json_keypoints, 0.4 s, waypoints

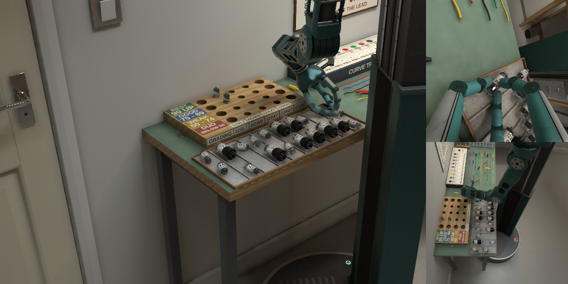R -8 -260 26, -52 46 -72, 31 88 35, 18, tips 0 -20 152, 12 7 151, -16 9 152. Base. Camera 450 1356 859, -4 -87 -49, -100 8 -4
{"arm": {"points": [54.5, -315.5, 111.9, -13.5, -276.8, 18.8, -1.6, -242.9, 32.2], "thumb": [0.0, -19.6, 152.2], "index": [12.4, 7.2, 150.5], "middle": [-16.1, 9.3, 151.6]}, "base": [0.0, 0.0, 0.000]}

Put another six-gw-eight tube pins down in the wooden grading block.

{"arm": {"points": [73.6, -310.9, 155.1, 10.2, -272.0, 60.3, 17.5, -251.6, 66.5], "thumb": [0.0, -16.0, 151.2], "index": [12.8, 7.2, 150.9], "middle": [-13.4, 7.5, 150.9]}}
